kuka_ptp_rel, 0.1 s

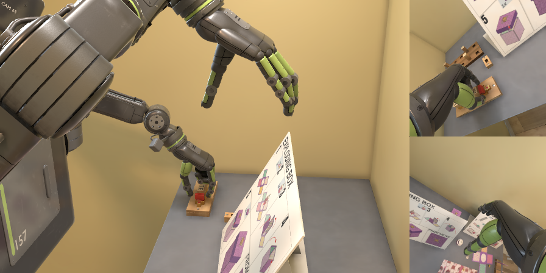R joints 133 3 -84 80 -85 97 -102, 418 81 1259, 0 0 -100, 100 0 0, 96, tips 15 -12 123, 21 106 124, 4 106 125, -13 107 122, -28 104 102. L joints 88 124 -111 113 89 -32 -13, 245 554 848, 0 1 -100, -100 -4 0, 18, tips 15 -24 124, 15 -71 126, 6 -43 73, -10 -41 64, -22 -40 57. Torso joints 397. Base. Camera 494 -648 1504, -17 91 -38, 98 18 -2

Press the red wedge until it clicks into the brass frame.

R: PTP_REL {A1 0.10, A2 -0.05, A3 0.06, A4 -0.20, A5 0.06, A6 0.09, A7 -0.13}
L: PTP_REL {A1 2.10, A2 2.11, A3 -0.72, A4 -0.15, A5 4.09, A6 0.58, A7 -4.47}
L: GRIP(17.4)
L: SET_ring({ring_x 0.0, ring_y 0.0, ring_z 0.9})
SET_torso({t1 -1.1})
